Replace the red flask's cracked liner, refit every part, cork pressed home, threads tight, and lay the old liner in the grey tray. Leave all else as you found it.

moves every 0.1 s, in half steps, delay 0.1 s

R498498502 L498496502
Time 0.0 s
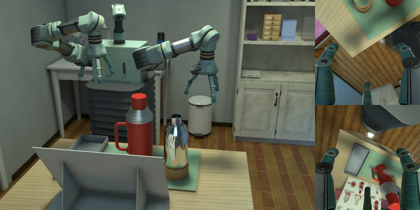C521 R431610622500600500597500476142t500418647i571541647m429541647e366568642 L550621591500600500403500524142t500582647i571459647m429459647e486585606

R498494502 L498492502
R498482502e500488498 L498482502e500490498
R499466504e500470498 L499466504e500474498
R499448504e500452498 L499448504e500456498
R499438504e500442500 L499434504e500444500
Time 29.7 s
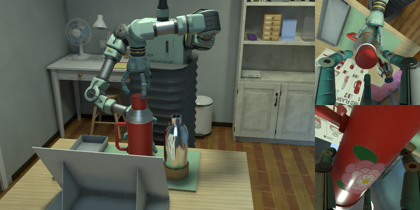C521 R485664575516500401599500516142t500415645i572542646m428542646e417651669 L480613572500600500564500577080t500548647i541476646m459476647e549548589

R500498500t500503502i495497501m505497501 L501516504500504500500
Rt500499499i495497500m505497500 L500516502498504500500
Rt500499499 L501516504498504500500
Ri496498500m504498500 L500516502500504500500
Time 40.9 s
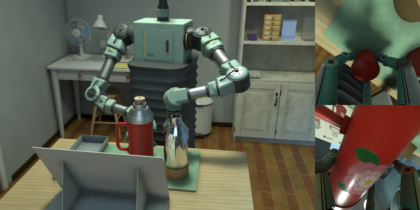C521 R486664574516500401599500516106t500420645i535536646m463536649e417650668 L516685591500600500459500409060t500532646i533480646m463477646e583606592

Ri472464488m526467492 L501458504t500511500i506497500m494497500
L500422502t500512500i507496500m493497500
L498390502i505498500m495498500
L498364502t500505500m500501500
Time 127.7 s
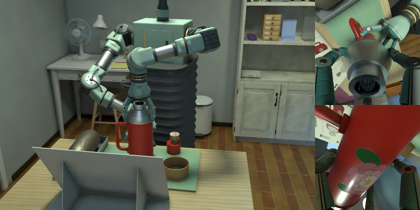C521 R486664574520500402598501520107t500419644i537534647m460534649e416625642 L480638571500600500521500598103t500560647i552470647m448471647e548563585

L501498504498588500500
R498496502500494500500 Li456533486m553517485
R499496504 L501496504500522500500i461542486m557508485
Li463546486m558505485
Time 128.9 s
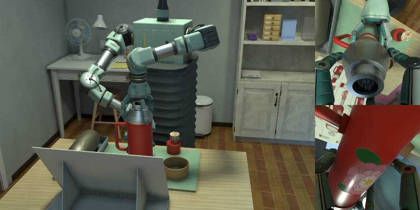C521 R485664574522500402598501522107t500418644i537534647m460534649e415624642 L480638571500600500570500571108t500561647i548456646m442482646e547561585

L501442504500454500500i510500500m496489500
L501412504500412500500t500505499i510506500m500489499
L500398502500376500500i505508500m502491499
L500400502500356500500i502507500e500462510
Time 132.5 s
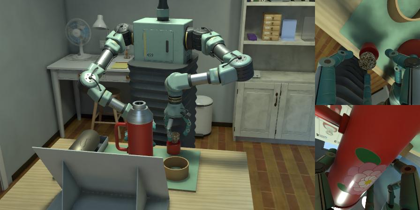C521 R485664574524500403597501524107t500418644i537534646m460534648e415623642 L517670594500600500458500409080t500554646i539477646m461477646e585593589

L499504504t500490500
Li487507498m513507498
Lt500498500i499500500m501500500
Lt500492499i491505499m509505499
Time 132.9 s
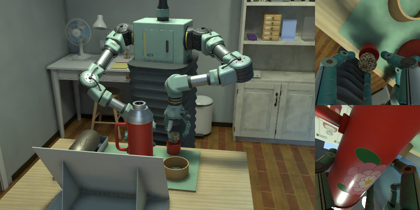C521 R485664574524500403597501524107t500418644i537534646m460534648e415623642 L517671594500600500458500409069t500544646i536479646m464479646e585594589

Lt500499500i505497501m495497501
L500496502t500493500i493504500m507504500
Lt500489501i491505501m509505501
L500494502
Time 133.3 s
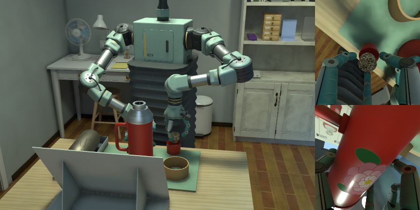C521 R485664574524500403597501524107t500418644i537534646m460534648e415623642 L517671594500600500458500409058t500539646i531482646m469482646e585594589

Lt500488500i490506500m510506500
Lt500488500
Lt500488495i485509493m515509493
Lt500477488i470518481m530518481
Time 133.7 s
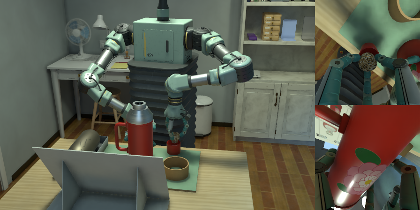C521 R485664574524500403597501524107t500418644i537534646m460534648e415623642 L517671594500600500458500409040t500528648i524486648m476485648e585594589

Lt500468480i460524468m540524468
L498488502t500468482i462522470m539523470
L498472502t500469482i462522471
L498440502
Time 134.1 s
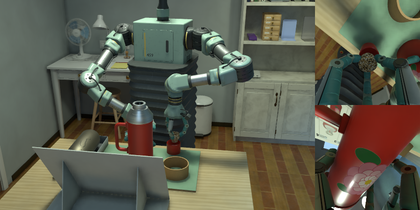C521 R485664574524500403597501524107t500418644i537534646m460534648e415623642 L517670594500600500458500409036t500527646i522487646m477486646e585594589

L499406504i463522472
L498376502
L498356502
L498348502e500404500
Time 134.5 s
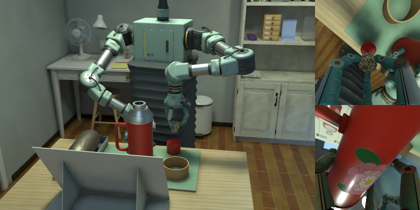C521 R485664574524500403597501524107t500418644i537534646m460534648e415623642 L517655594499600500458499409036t500527645i522487646m477486646e586586589

L499344504e501400504
L499346504
L499350504
L491370498
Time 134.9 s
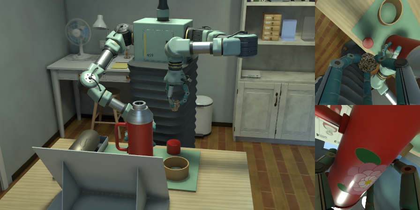C521 R485664574524500403597501524107t500418644i537534646m460534648e415623642 L517633594499600499458499409036t500527645i522487646m477486646e587570589

L478398490
L454434475
L424464457
L400484441
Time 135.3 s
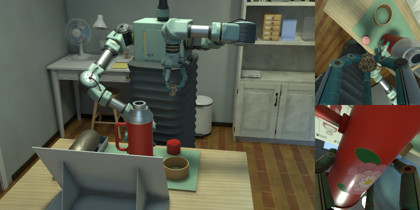C521 R485664574524500403597501524107t500418644i537534646m460534648e415623642 L513613591499600500458500409036t500527645i522487646m477486646e585558590

L381494431
L379498427t500470484m538523470
L381498429
L398498440
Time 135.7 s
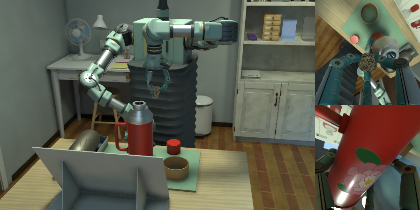C521 R485664574524500403597501524107t500418644i537534646m460534648e415623642 L494612579500600501458501409036t500527645i522487646m477486646e566556587

L421498453
L451498471498500500500
L477498486
hold
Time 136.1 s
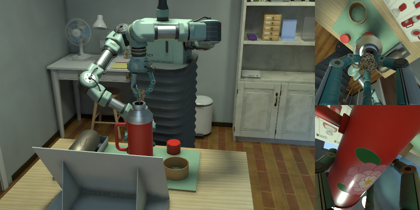C521 R485664574524500403597500524107t500418644i537534646m460534648e415623642 L481612571500600501458501409036t500527645i522487646m477486646e550555586

hold
hold
L499500506
L499504506
L500516508
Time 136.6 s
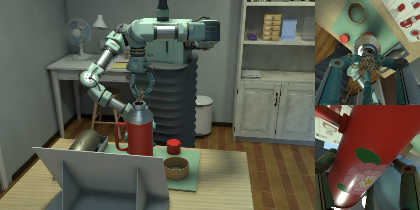C521 R485664574524500403597501524107t500418644i537534646m460534648e415623642 L480612571500600500458500409036t500527645i522487646m477486646e549556586

L499528506
L499538506
L501542504
L501538504
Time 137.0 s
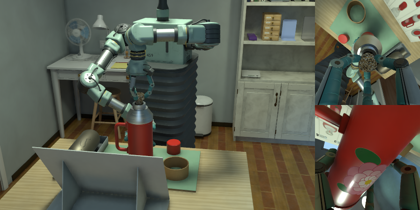C521 R485664574524500403597501524107t500418644i537534646m460534648e415623642 L480617571500600500458500409036t500527645i522487646m477486646e549558586

L501532504
L501526506i462521472
L501528504t500469483i463522472m537522472
R500496502 L500528502
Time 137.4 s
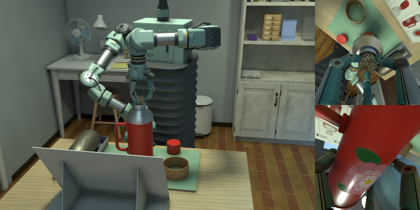C521 R485664574524500403597501524107t500418644i537534646m460534648e415623642 L480620571499600499458499409036t500527646i522487645m478487646e550561585

hold
L501522504
L501516504
L501506504
L501496506
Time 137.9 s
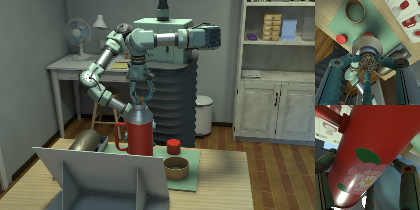C521 R485664574524500403597501524107t500418644i537534646m460534648e415623642 L480620571499600499459499409036t500527645i522487645m478486645e549561585

L501492506
L501488506
hold
hold
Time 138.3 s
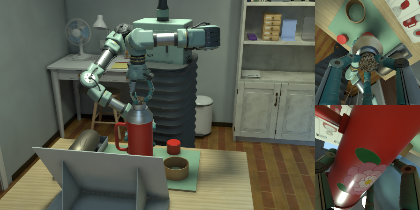C521 R485664574524500403597501524107t500418644i537534646m460534648e415623642 L480620571500600500458500409036t500527645i522487645m478486645e549560585

hold
L501494504t500483493i479512489m521513489
L501498504t500501500i499500500m501500500
Lt500501500i501499500m499499500
L501494504t500502500i502499500m498499500
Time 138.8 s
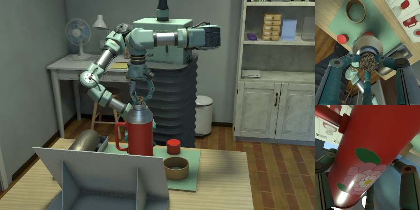C521 R485664574524500403597501524107t500418644i537534646m460534648e415623642 L480620571500600500458500409039t500529646i523487646m476486646e550560585

L501476504t500502500i502499500m498498500
L506454507t500508500i508495500m493496500
L524444519t500519500i515491500m485492500
L550448535t500522500i517490500m483491500
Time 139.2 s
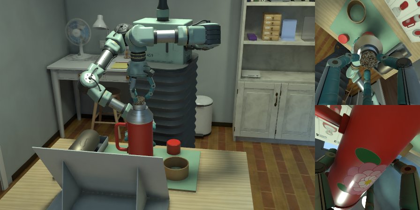C521 R485664574524500403597501524107t500418644i537534646m460534648e415623642 L481616572500600500458500409050t500535646i528484646m472483646e550558586

L587468555t500513500
Ri481461489m516464493 L615490570t500504500i507496500
L631522581
L632554583
